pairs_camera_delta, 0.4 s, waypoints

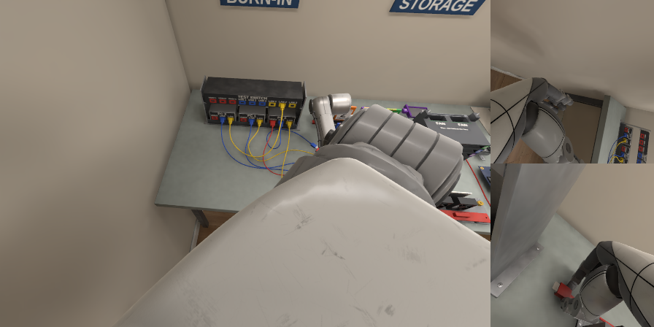R 350 -208 992, 5 52 85, 5 -85 52, 5, tips 16 36 134, 17 67 136, 7 48 71, -11 44 63. L -269 473 531, 40 -85 34, 56 -6 -83, 104, tips 9 10 133, 25 -112 135, 6 -113 135, -11 -113 131. Base. Head -47 59. Camera 751, 0 -52 -85

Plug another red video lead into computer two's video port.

R: position x=-26 y=+0 z=+0 rotation rx=-0.4 ry=-0.1 rz=+0.0 grip=-5 thumb thumb_x=+2 thumb_y=+18 thumb_z=-7 index index_x=+3 index_y=-21 index_z=-8 middle middle_x=+0 middle_y=+0 middle_z=-3 ring ring_x=+0 ring_y=+2 ring_z=-3 | L: position x=+0 y=+0 z=+0 rotation rx=+0.0 ry=+0.1 rz=+0.0 middle middle_x=+0 middle_y=+0 middle_z=+0 | base forward=+0 left=+0 turn_left=+0.0
